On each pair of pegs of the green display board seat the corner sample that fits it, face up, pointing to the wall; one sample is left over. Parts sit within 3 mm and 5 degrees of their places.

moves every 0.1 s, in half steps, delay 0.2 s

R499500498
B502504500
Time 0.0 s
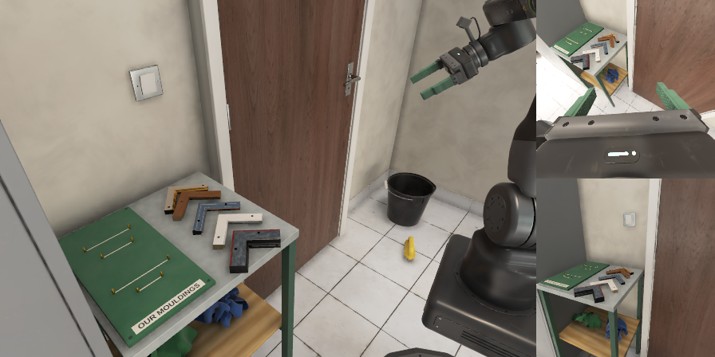C533 R593577469419558512513497599110e616498383

B507514500
B514527500
B520538500
B525547500
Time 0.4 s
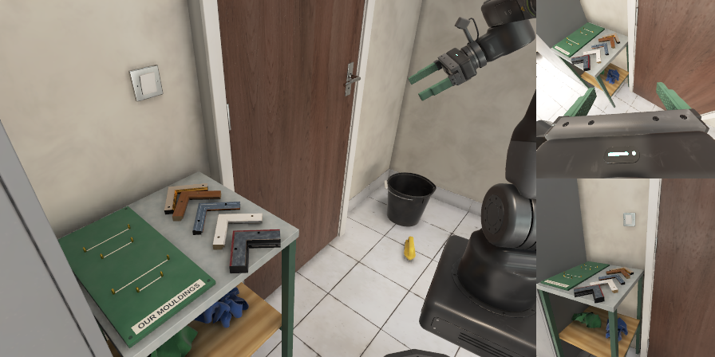C533 R590577467419558512513497599110e614498381

B527551500
B526550501
B523545501
B519537500
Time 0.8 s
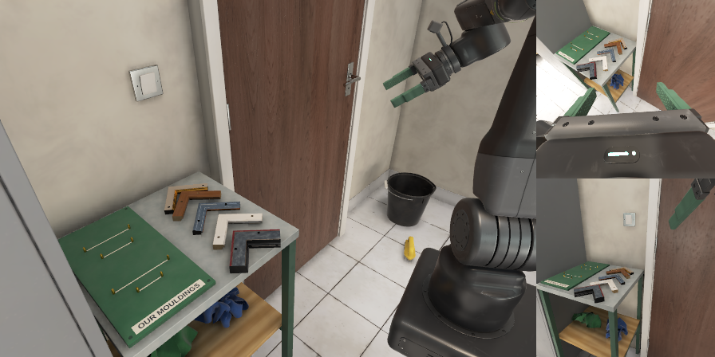C533 R568577456419558512513497599110e594498371

B514526500
B507513500
hold
hold
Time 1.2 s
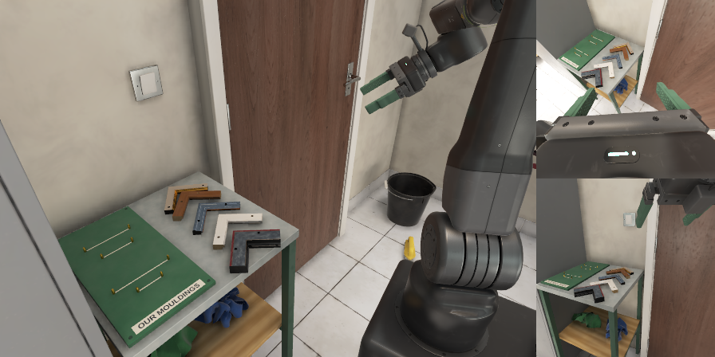C533 R552577448420558512513497599110e578498363

hold
hold
hold
hold
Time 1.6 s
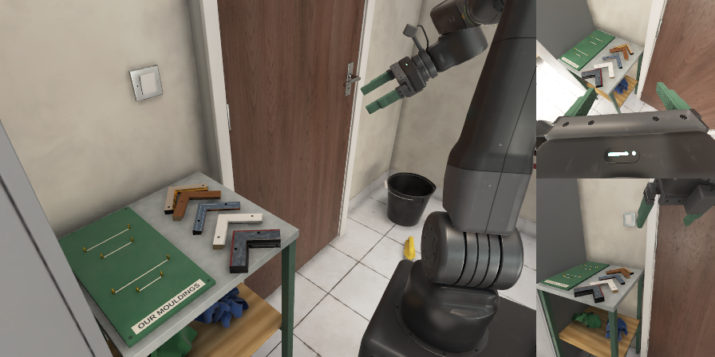C533 R554577448419558512513497599110e577498362

hold
R489508493500500498460
R479522486499498496460
R463540476500498492460
R448558468499498489460
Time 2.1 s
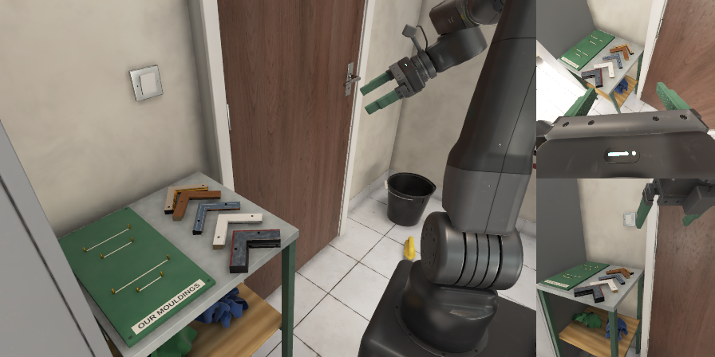C533 R553578448420558512513497599110e577498362

R435568461499496487471
R432574460500496485500
R430576458498496483500
R430576458498496483500
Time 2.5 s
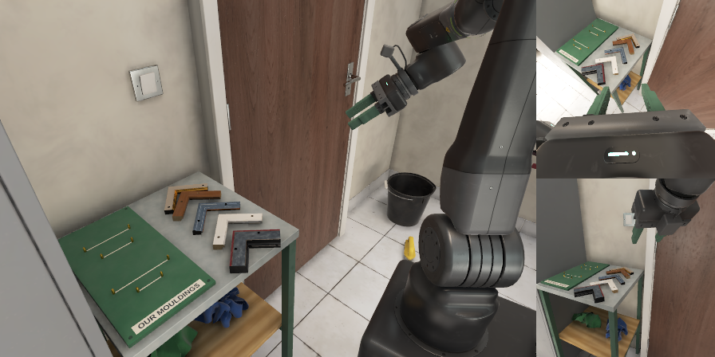C533 R542590442424564510510497599055e575497360

R430576458498496485500
R432576458498496485500
R432576458500496485500
R432576458500494485500
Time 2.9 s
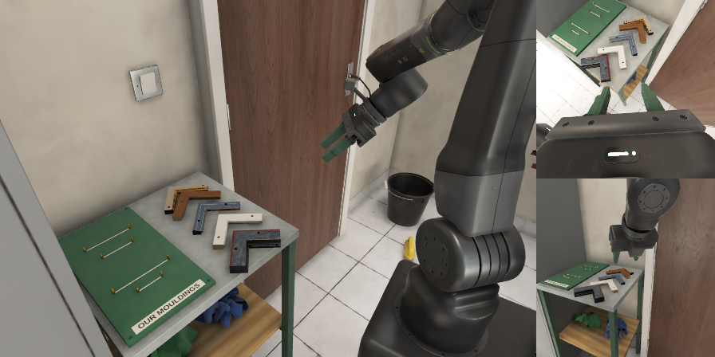C533 R526607433432573506507498600055e571498363

R432576458498494485500
R432576458498496485500
R432574458498496483500
R434574459499494481500
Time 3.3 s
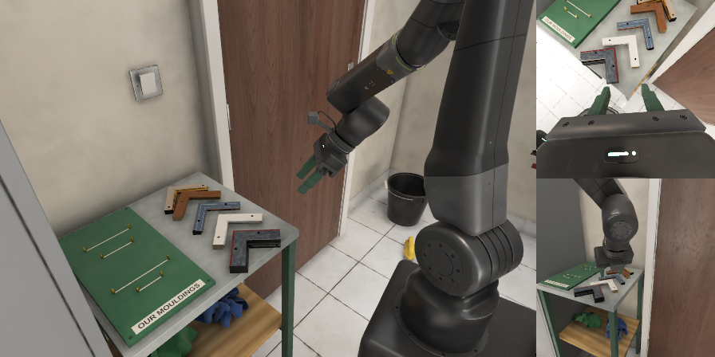C533 R511624424441581503502498600055e562500371

R438572466499496487500
R447566474499498496500
R465548485
R479530493
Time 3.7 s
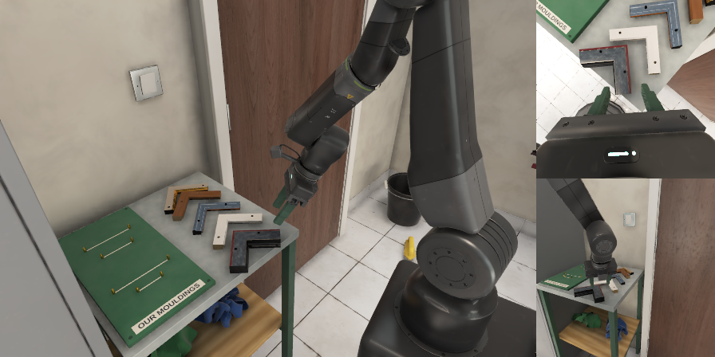C533 R496641415451587500499499600055e545505379

R492514498
hold
R502498499
hold
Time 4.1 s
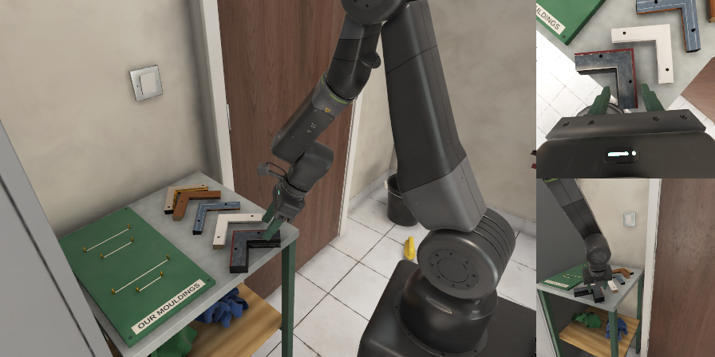C533 R491649413452587500498500600055e537510384

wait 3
R502498499
hold
hold
R500498498
hold
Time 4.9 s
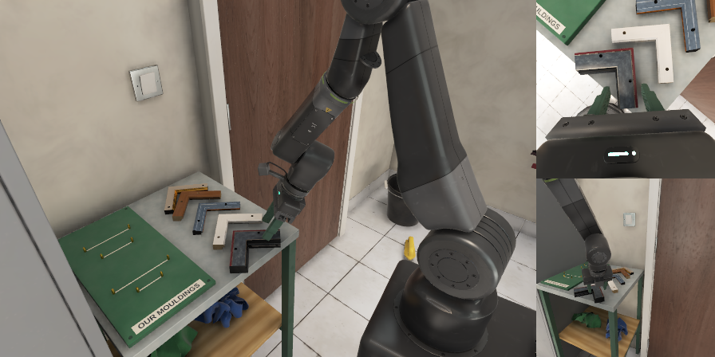C533 R491649413451587500499500600055e537510384

R498502500
R494512499
R488522499
R482532500
R482534500
R486526499
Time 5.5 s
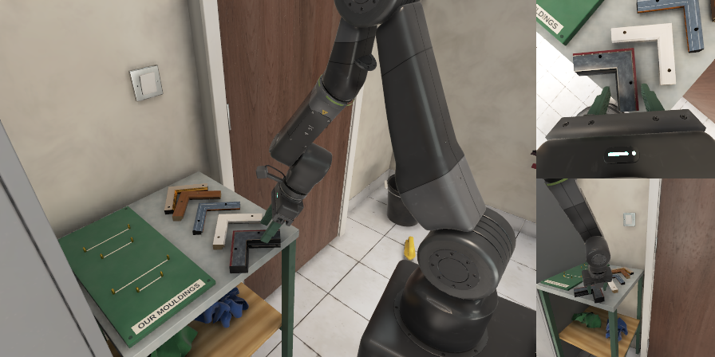C533 R489652413451587499498500600055e534512386

R492514498
R496506499500500500500
hold
hold
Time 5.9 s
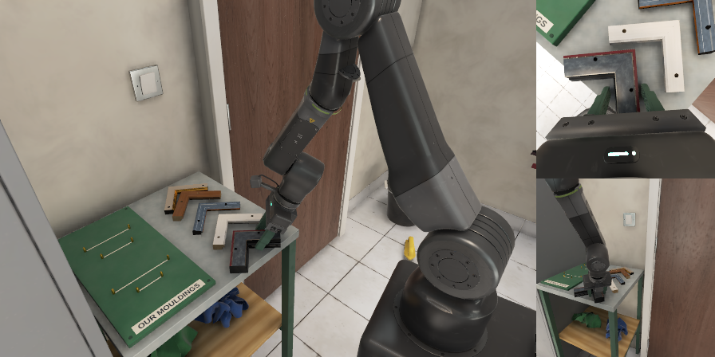C533 R486658413452587499499500600055e529516390

hold
R502498499500500500460
R502498499500500500460
R502498499500500500460
R500498498
R500498498500500500460
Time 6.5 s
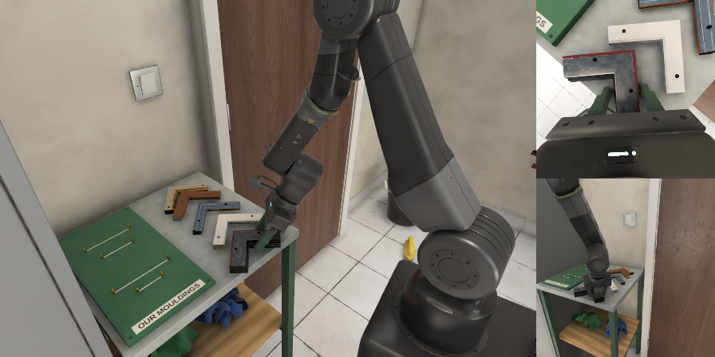C533 R486658413452588499499500600052e529516390

R500498498500500500490
R502498499500500500490
R502498499500500500490
hold
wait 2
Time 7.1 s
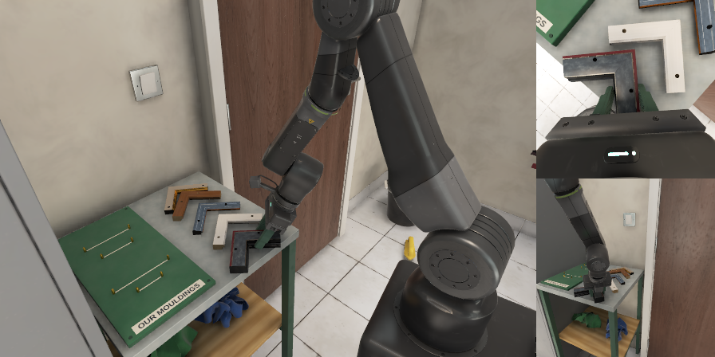C533 R486658413452588499499500600043e529516390

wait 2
R500486498
R500470498
R499446498
R490428498
R459432498
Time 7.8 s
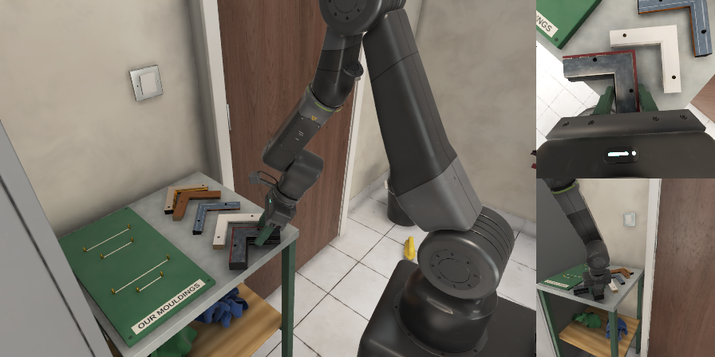C533 R486653413452588499499500600043e531514387

R426450498
R406474497
R398490495
R396498495
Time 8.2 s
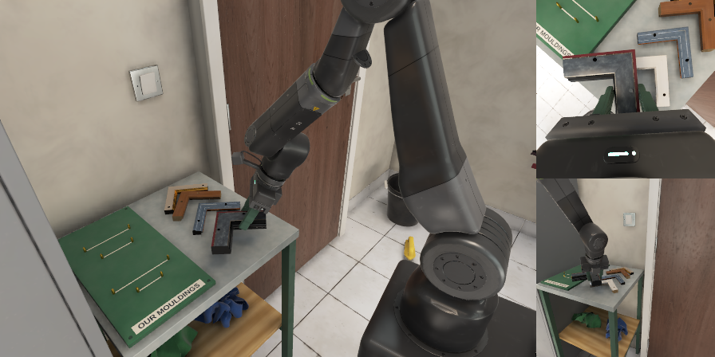C533 R474641413452588499498500600043e535509377

R396498497
R396498497
R398498495
R398498495
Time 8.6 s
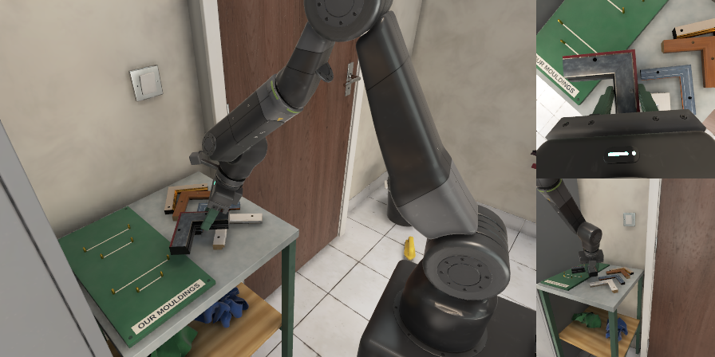C533 R451640412452588499498500600043e523514375

R398498497
R398498497
R398498495
R406500497
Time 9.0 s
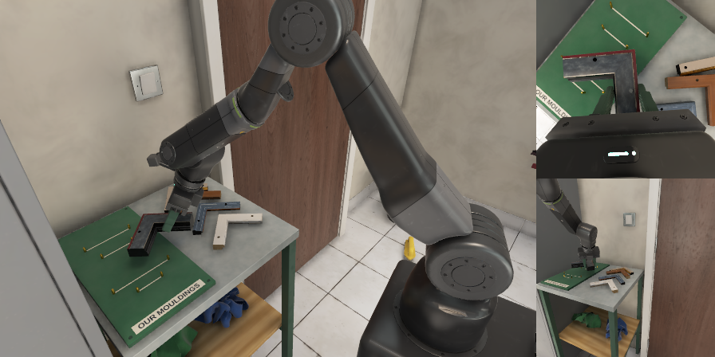C533 R428640411452588499499500600043e511521374

R416506498
R436522499
R457536498
R480536499
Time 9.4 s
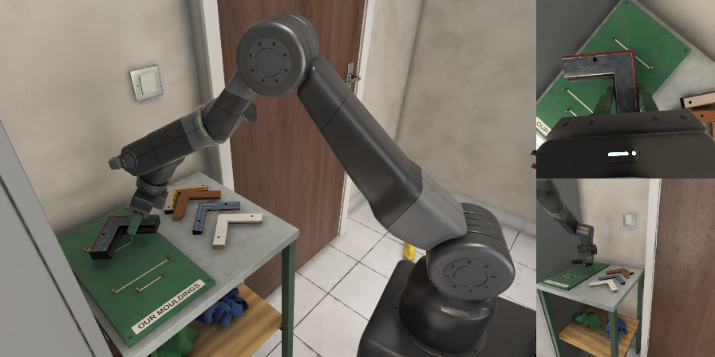C533 R407642411452588499499500600043e500531374

R494526500
R502512500
hold
hold
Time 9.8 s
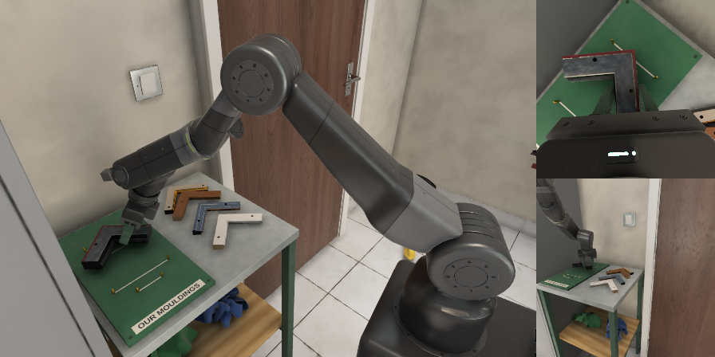C533 R403649411452588499499500600043e494538374

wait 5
R502500500
R501504502
R503508503
R504508501
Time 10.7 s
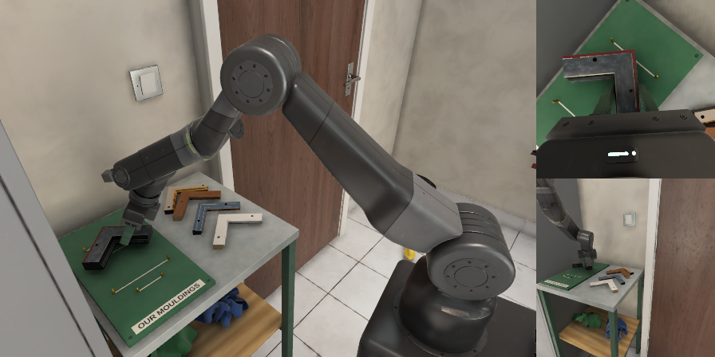C533 R403650411452588499499500600043e493539374

R502508500
R502508500
R502508500
R502510499
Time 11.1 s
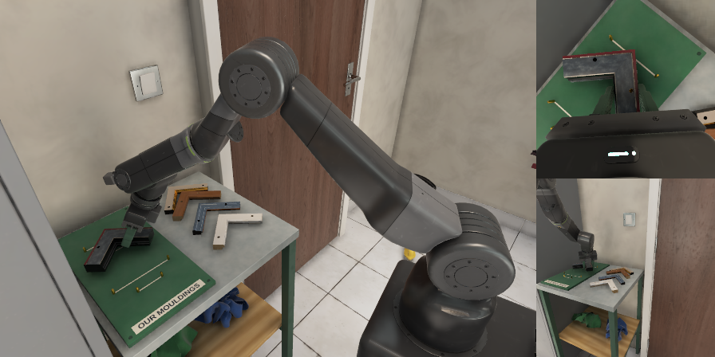C533 R403652411452588499499500600043e492540375

R502510499
R502508500
hold
R502500500500500498500
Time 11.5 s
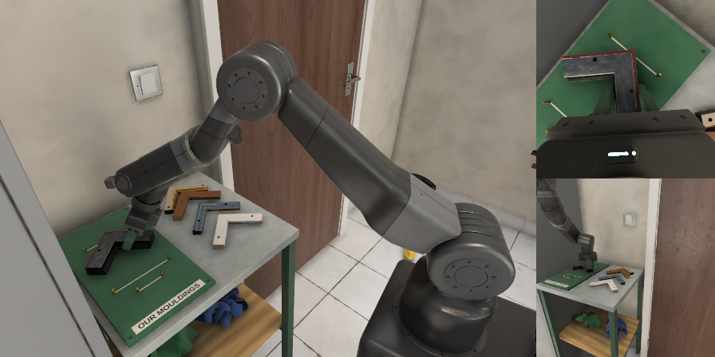C533 R403655411452588499499500600043e491541375

hold
hold
R502498500500500500500
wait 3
R502498499500500500510
R502498499500500500507
hold
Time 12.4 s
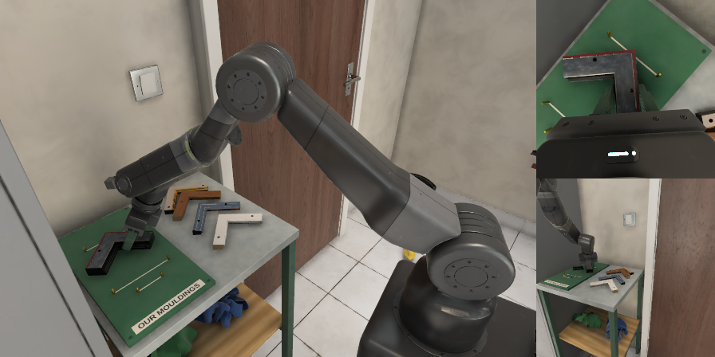C533 R403655411452588499498500600043e491542375

R502498500
hold
hold
hold
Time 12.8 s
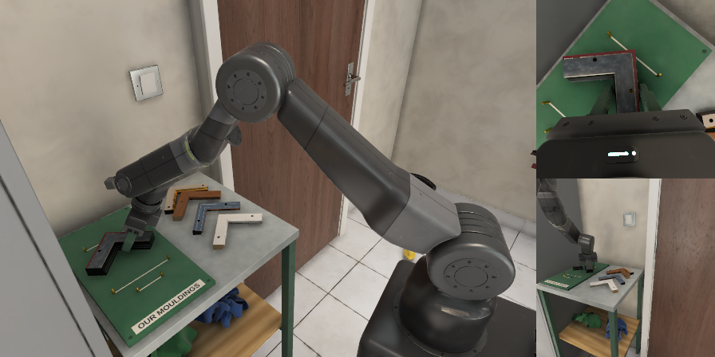C533 R403655411452588499498500600050e491541375

hold
R508490500
R516478500
R527456500
R541440502
R562438509
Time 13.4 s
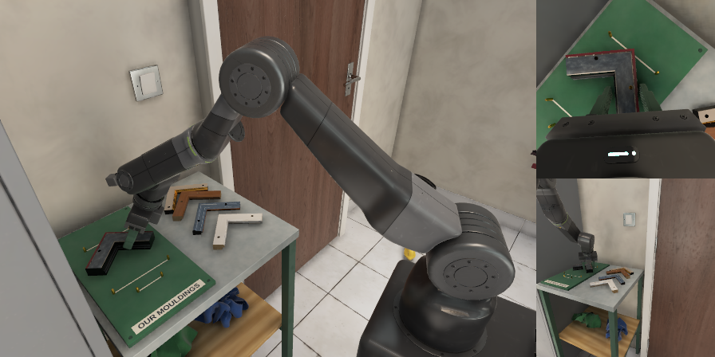C533 R405652411452588499499500600050e493539375

R580450518
R590474527
R595494532
R597502532500500500500
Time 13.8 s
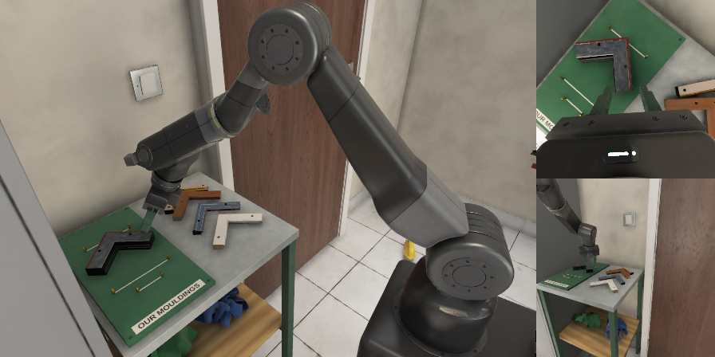C533 R419640414452588499499500600050e504528375

R597504532500502502500
R597504532
R599504533
R597504532
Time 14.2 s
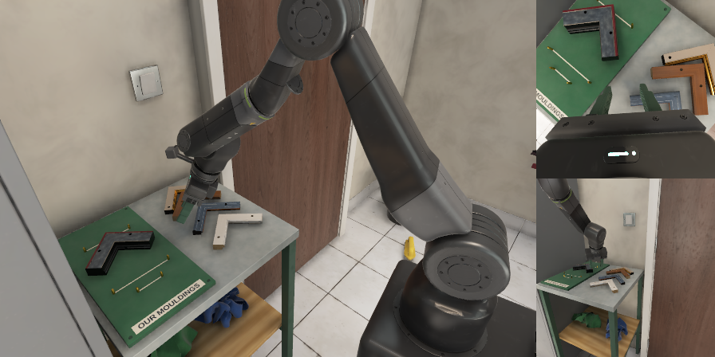C533 R440641421451587499499500600050e515520379

R597506532500500500500
R597506532
R596508530500502500500
R586516528
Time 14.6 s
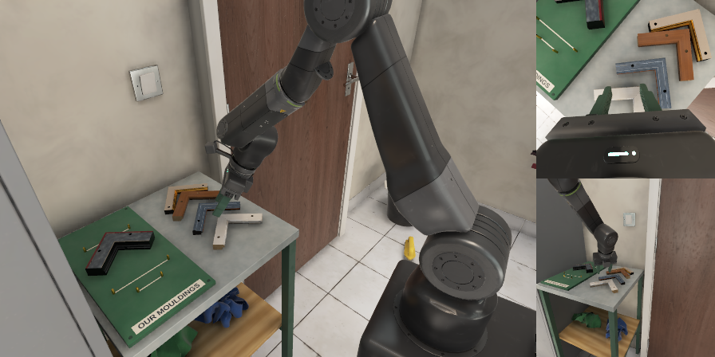C533 R462642429450587499499500600050e525516385

R570522524502500500500
R544524513
R521522505500500500500
R508514500
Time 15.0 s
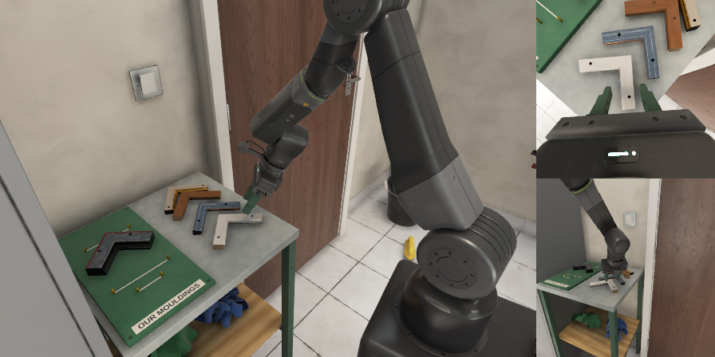C533 R479646435450586500500500600050e533515391

hold
hold
hold
hold
hold
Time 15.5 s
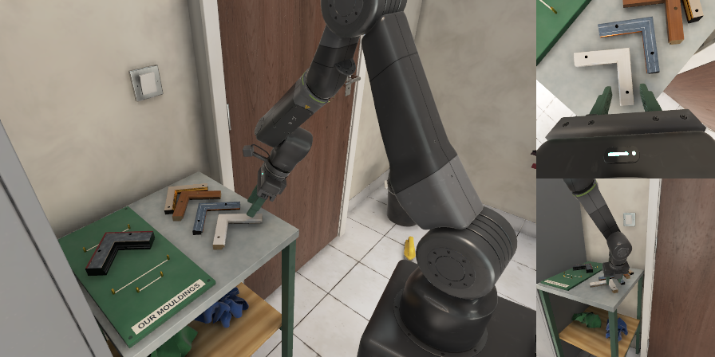C533 R480649435450587500500500600050e533516394

R499498498
hold
hold
R500500498
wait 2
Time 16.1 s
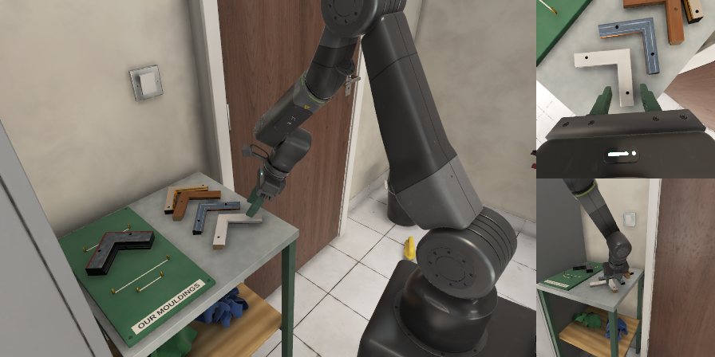C533 R480648435450587500500500600050e532516393

R497506497500500500492
R490516498
R484530498
R480536497
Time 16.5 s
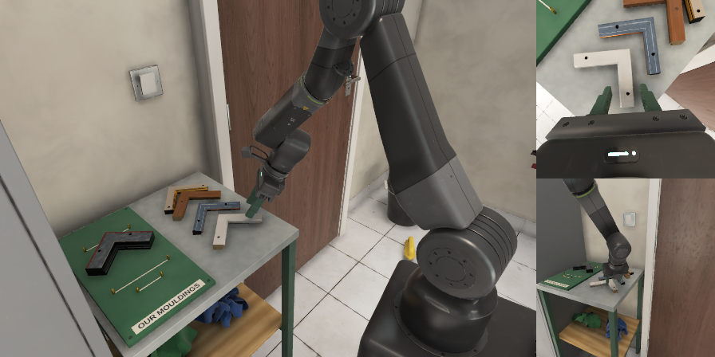C533 R479650435450587500500500600050e532517394

R482532498
R488522499
hold
R499500498
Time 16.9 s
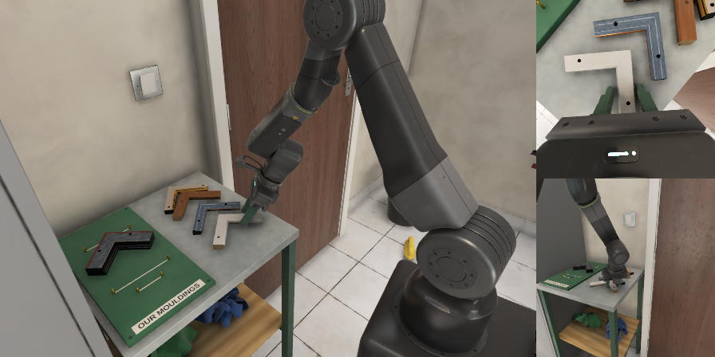C533 R475657435450587500500500600042e526522397

R500498498
hold
R502498500500500500460
R502498499500500500460
R500498498500500500460
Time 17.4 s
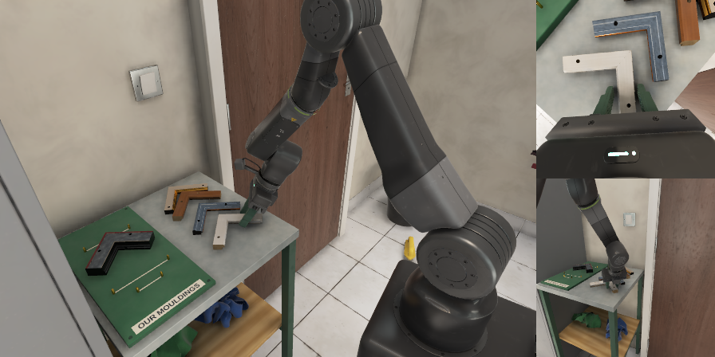C533 R474658435450587500500500600042e525523398

R500500498500500500462
hold
hold
hold
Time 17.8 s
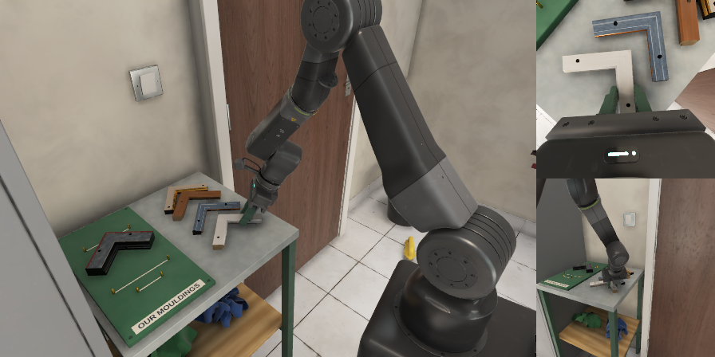C533 R474658435450587500500500600029e525523398

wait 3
R500486498
R500470498
R497444497
R488426497
R458430494
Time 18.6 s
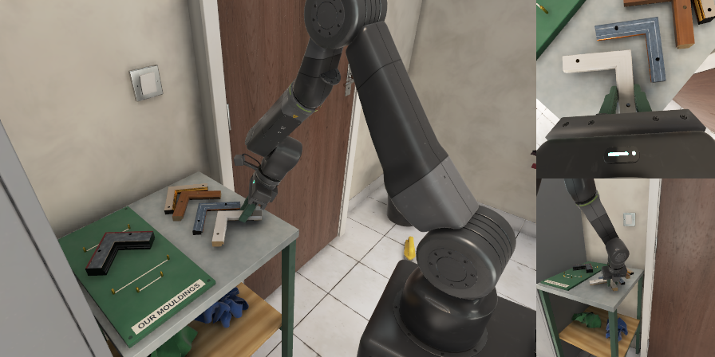C533 R474653435450587500500500600029e526521396

R424450491
R402476490
R396492488
R396498486
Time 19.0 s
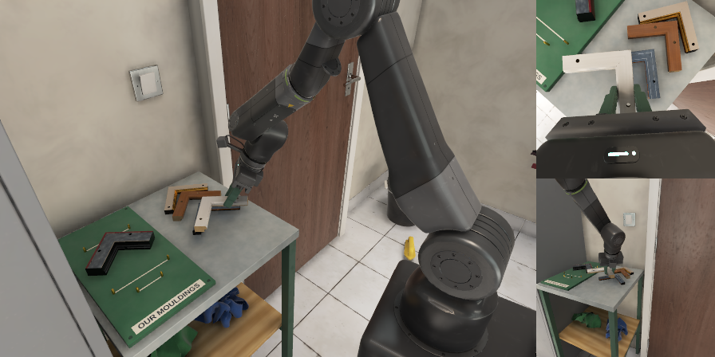C533 R462641433450587500500500600029e528516388

R396498486
R396498486501498502500
R396498488
R396498488
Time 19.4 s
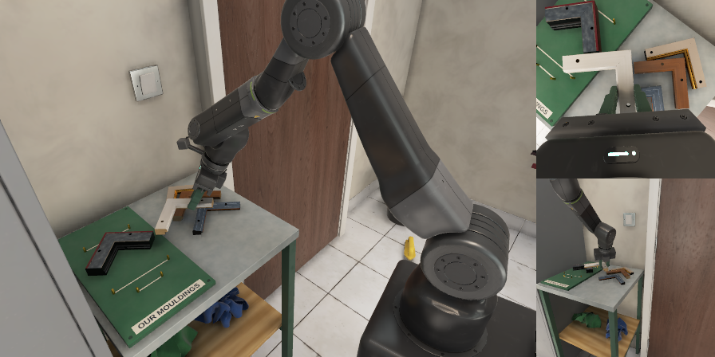C533 R439640431450587500500500600029e516522385

R396498488500500500500
R396498488
R398498489
R406500489
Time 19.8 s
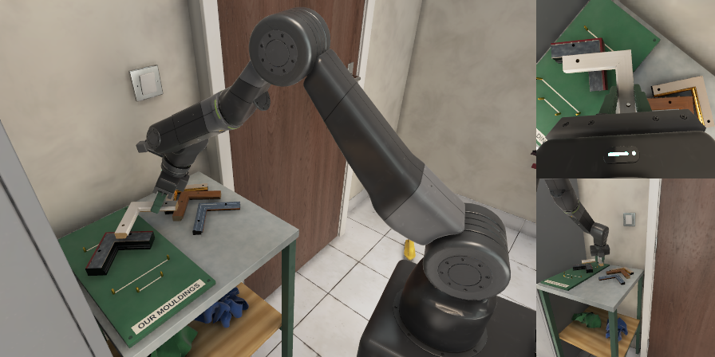C533 R415641428451587499499500600029e504531383

R416506489
R434520492500498502500
R454534495
R478536499
